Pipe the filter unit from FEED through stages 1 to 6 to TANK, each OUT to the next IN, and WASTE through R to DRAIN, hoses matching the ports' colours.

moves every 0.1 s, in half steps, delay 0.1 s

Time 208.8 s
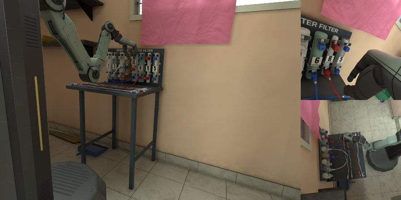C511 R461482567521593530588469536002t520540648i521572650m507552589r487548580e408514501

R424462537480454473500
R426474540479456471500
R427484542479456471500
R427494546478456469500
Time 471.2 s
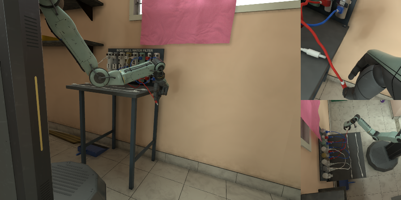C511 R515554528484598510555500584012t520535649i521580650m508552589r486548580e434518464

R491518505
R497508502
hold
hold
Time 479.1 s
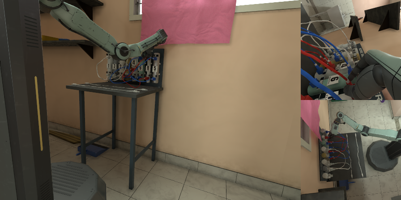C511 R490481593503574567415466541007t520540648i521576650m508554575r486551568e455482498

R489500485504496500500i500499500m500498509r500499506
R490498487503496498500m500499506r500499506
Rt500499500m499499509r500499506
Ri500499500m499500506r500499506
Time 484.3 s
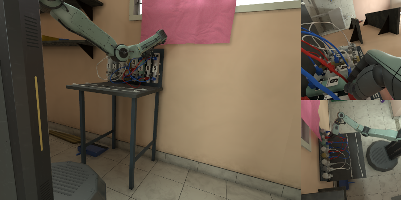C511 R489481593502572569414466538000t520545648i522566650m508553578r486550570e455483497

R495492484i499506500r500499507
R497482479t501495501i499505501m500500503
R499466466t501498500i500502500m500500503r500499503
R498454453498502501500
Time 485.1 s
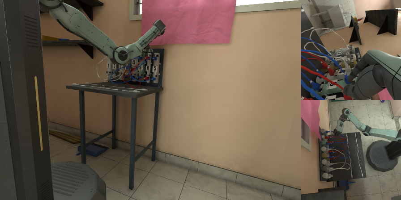C511 R487471575511577563418472550003t520540649i521572650m508552589r486549580e454490491

R479520440477540497500
R477528440480546498500
R476534438484552500500
R479544436486556504500
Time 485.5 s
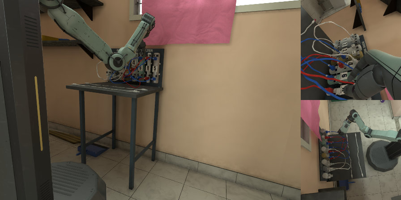C511 R483476561530585543439482577002t520541649i521572650m508552590r486549580e445502486

R480554433490558506500
R478566434491558505500
R478578434493558504500
R481588435493556500500
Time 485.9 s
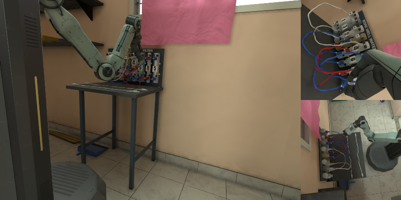C511 R479489545541589521479487597002t520541649i521572650m508552590r486549580e429516478

R482594437489552497500
R481596439487548494500
R480598442486544487500
R481598446486538483500
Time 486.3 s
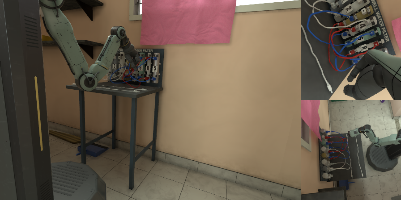C511 R475509530547588498517493598002t520541649i521572650m508552590r486549580e406529465

R482596448484532479500
R484588452484526479500
R490554471489516485500
R496520493
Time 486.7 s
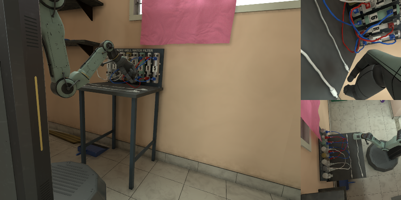C511 R472528518556580477539500592002t520541649i521572650m508552590r486549580e388533450

hold
hold
R500502500
hold
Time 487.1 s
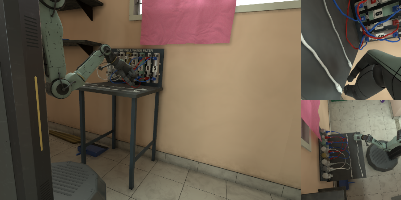C511 R472529518557579476540500592002t520541649i521572650m508552590r486549580e388533449

R502514499t500501500i500499500
R506536499t501511497i502490497m500500499r500500498
R507546500500502500500t500502500i500499500m499500500r500499500
R504542500t500506498i500495498m500500499r500500499
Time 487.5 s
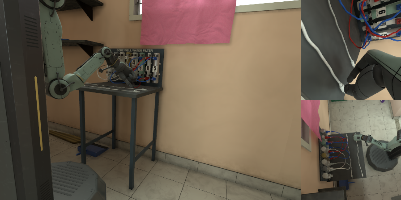C511 R473535518556579475541500591000t520547648i522566649m508552589r486549579e386533447

R505530497t501515494i502486494m500500497r500500498
R510514494t500499500i500501500m500500501r500500501
R524504489t500501500i500500501m500500499r500500499
R541504483
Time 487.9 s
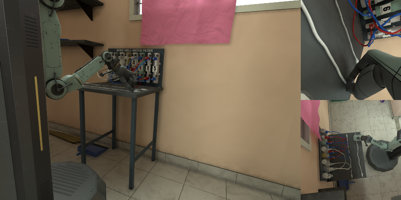C511 R475539517556579475541500591000t519548647i522566649m508552589r486548579e385533445

R550504478m500500497r500501498
R552504477t501502500i500498499r500500498
R548504479m500500498r500500498
R537504483r500500498
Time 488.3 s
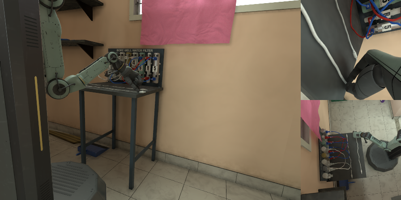C511 R485539512556579475541500591000t519549647i522566649m508552586r486549576e388533448

R525504488m500500498
R517504493m500500497r500501498
R511504496m500500497r500501498
R503502498m500500497r500501497
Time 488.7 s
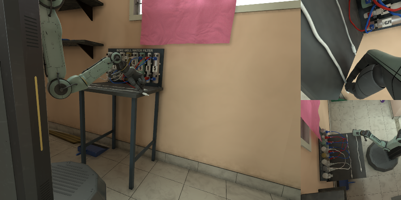C511 R490539510556579475541500591000t519549647i522565649m508553583r486550574e390533449

Rm500500497r500501497
Rt501500500i500499500
Rr500500499
R500500500t501499500i500501500r500499500
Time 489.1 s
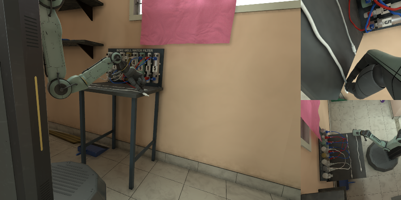C511 R490539510556579475541500591000t519549647i522565649m508553580r486551571e389533449

Rt500494501i499505501m500500503r500499504
R500498500t500489501i499509501r500498507
Rt500488501i499510501m500500508r500499508
R511498496502500503500
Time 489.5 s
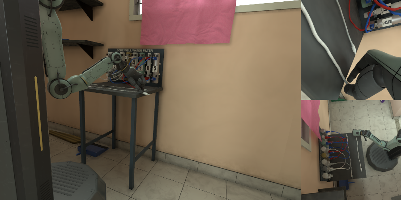C511 R489539510556579475541500591005t519539648i521573650m508553584r486548578e390533449

R529504490503500510500m500499504
R532510488505500513500m500500502
R518514494504500511500
R503512498503500505500
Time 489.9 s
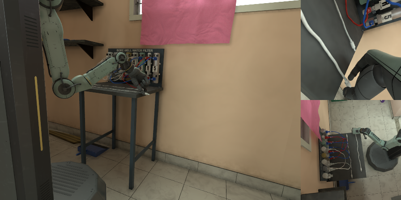C511 R494542509550584478541500591010t520535648i521577650m508552589r486549580e394532451

hold
hold
hold
hold
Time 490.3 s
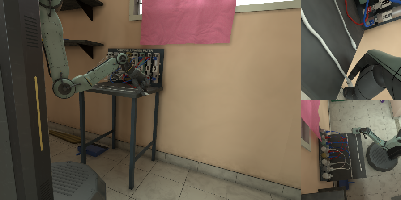C511 R494542508549584478541500591010t520535648i521577650m508552589r486549580e394532451

R501500502499496498500t500503500i500497500
R504498502498492497500t500505500i500495500
R503498501498494497500
Rt500504500i501495500
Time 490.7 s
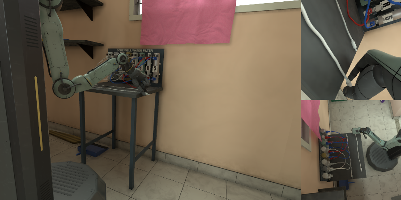C511 R495542509552583479537500593004t520539649i521573650m508553589r486549580e394532451

Rt500504500i501495500
Rt500504500i501495500
Rt500505498i500494498m500500499r500500499
Rt501512496i502487495m500500496r500500496
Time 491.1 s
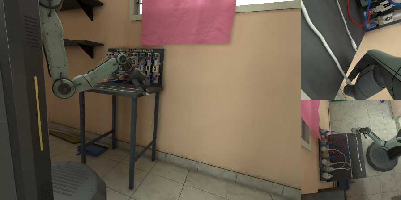C511 R495542509552583479537500593001t520541649i522570651m508553589r486549580e394532451

Rt502518493i503482492
Ri503483493m500500496r500500496
Rt502519494i503483494m500500496r500500497
Rt502518494m500500496r500500497
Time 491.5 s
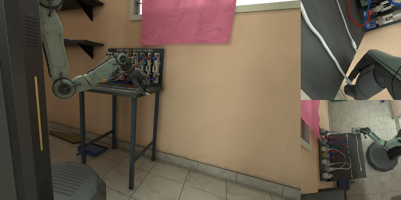C511 R495542509552583479537500593000t519542648i522569650m508553584r486549575e394532451

R500498500m500500496r500501497
R501486502
R499470505i503481493m500500496r500501497
R494448513503496501500
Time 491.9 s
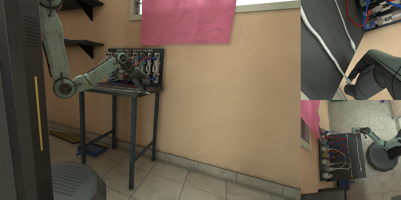C511 R495539509552583479537500593000t519543648i523569650m508553580r486550571e395532452

R482430522506490503500m500500497r500501497
R462420538510482506500t503517494m500501498r500501497
R445418553513472506500
R437418559513466506500
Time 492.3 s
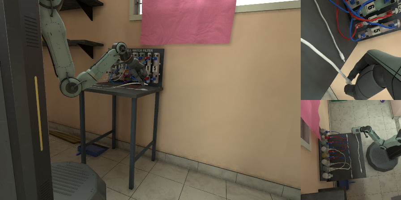C511 R487522518552585492524494597000t519543648i523569650m508554576r486551568e402531457

R435420560513464506500
R434424561510462506500
R433426564508460502500
R432430569507458500500
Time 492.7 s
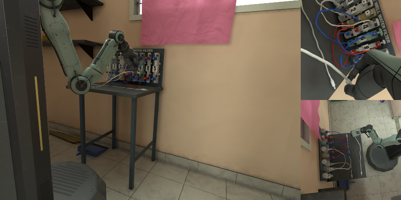C511 R473505532549586513497487599000t519543648i523569650m508554576r486551567e411527465

R430438575507456500500
R430444579506456499500t504517495r500501500
R430450582508456498500
R429456585508456498500
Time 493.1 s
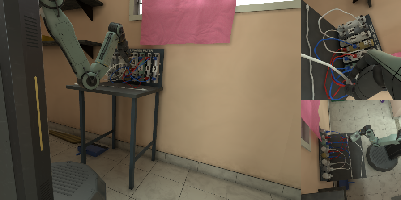C511 R457493550544584532465483592000t520542648i523569650m508554576r486552567e418522476

R429462589508456498500
R430468591511456498500
R431474593513458502500t504518494i501482493
R432476595513460502500
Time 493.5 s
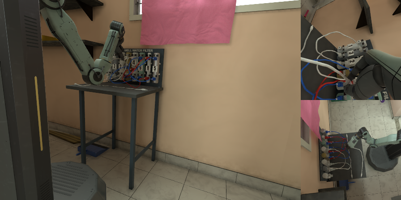C511 R442485570532581549438479575000t520542648i523569650m508554576r486552567e419517488

R432478595513460502500
R433478596514462504500
R433480596515464505500
R439484595513468506500
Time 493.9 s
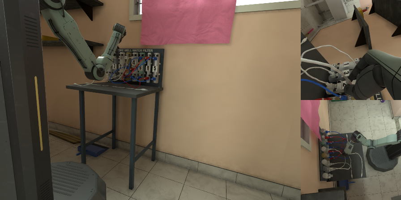C511 R427480592515576563420472553000t520542648i522569650m508554576r486552567e418511499

R453490594513472506500
R480502590510480506500
R505514580506490503500
R517512566
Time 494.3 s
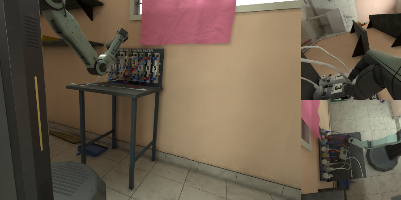C511 R421480611502573569414467538000t520542648i522569650m508554576r486552567e419504508

R517506550
R512504528
hold
hold
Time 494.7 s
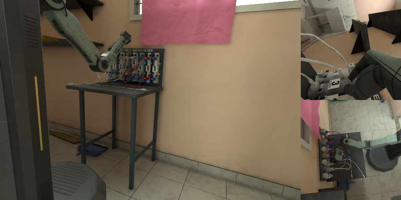C511 R423481618502572569414466538000t520542648i522569650m508554576r486552567e420500511

hold
hold
R504500507493500504500
R507498512485500506500
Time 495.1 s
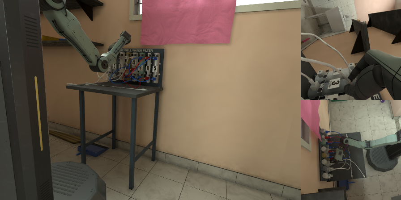C511 R424481618501573568414466538000t520542648i522569650m508554576r486552567e420500511

R507498512489500504500
R506500510
R503498510
R502498508
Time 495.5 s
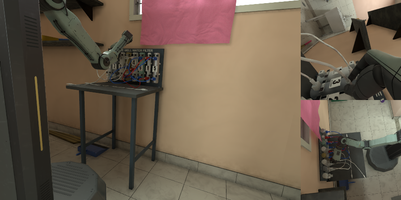C511 R425481621500577564415466540000t520542648i522569650m508554576r486552567e422496514

R502500508
R505500509
R503500505
hold
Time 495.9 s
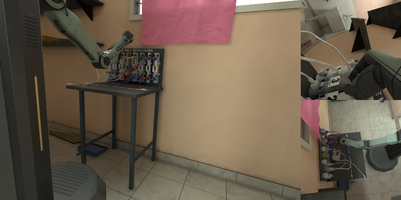C511 R426481622500577564415466540000t520542648i522569650m508554576r486552567e422495515

hold
hold
R502500503
R504500507
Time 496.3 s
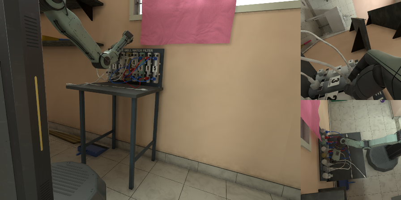C511 R426481622500577564415466540000t520542648i522569650m508554576r486552567e422495515

R505500509
R506502510
R509502511
R509502511
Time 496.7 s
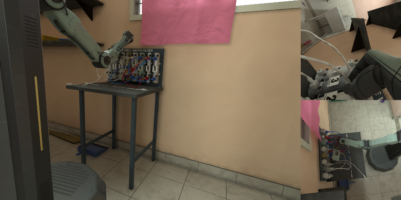C511 R426481623499577564415466540000t522542648i522569650m508554576r486552567e422494516

hold
R508504509
hold
hold
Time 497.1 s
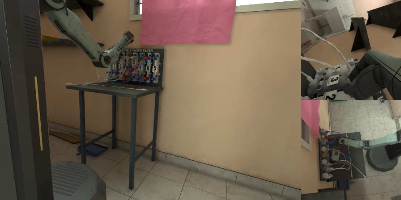C511 R426481624499577564415466540000t522542648i522569650m508554576r486552567e422493516

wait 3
Rt501518494
Rt500511496i502489496
R504502502t500502500i500498500
Rt500499500i500501500
R503502501
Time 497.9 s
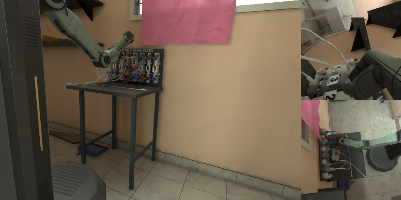C511 R427481624500577564415466540002t522541649i521570651m508554576r486552567e422493516

Rt500499499i500500499
R499502498t500499500
R499500494t500496500i499502500
R496500489502500499500t500497500i499503500
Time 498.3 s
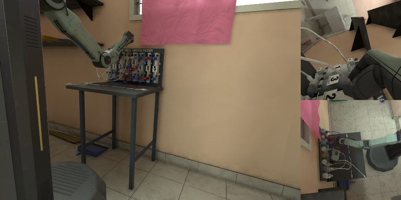C511 R427481624500577564415466540004t522540648i521572650m508554576r486552567e422494516

R492500486506500499500
R491498484508500498500m500500501r500499501
R491498484505500497500t499500500m500498504r500498506
R492500486505500497500m500499509r500497508
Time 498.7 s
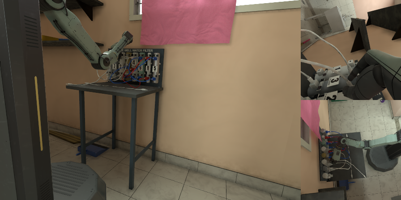C511 R425481621501574567415466539008t522537648i521575650m508554577r486551568e421498513

R493500488505500497500t498500500m500500506r500497508
Rm500500503r500499506
Rm500500503r500500504
hold
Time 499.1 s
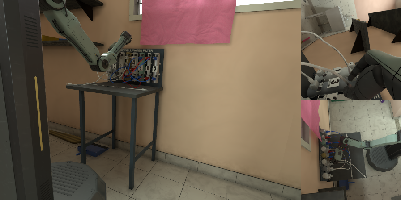C511 R424481619502572569414466538007t520537648i521575650m508552584r486548578e420500511

Rm500501504
Rt500501500i501497500m500500504r500500501
R500500500t500504500i501495500
R502502499i501495500
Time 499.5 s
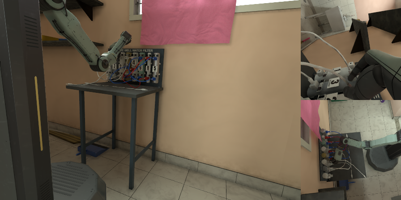C511 R424481619502572569414466538006t520538648i521574650m508552589r486548580e420500511

Ri500495500
R501500502t499503500i500495500
Rt500503500i501495500
R499500503t500503500i501494500
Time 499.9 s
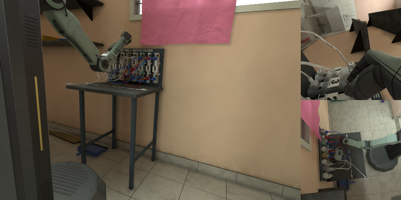C511 R424481619502572569414466538000t519542648i522568651m508552589r486548580e420500511

R502500503i501495498
R504498507t501518494i503480492m500500497r500500497
R506498510t503531487i506468484m500499496r500500496
R506498515t504537484i507464482
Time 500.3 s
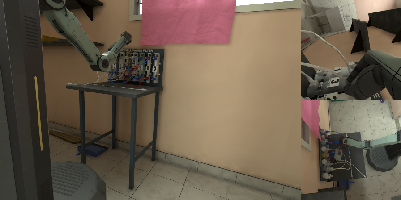C511 R425481620502572569414466538000t520543648i522564650m508552588r486548578e420499512

R508500518t504536484m500500496r500500497
R511502524m500500496r500500497
R513502527m500500496r500500497
R513502527i507465481m500500496r500501497
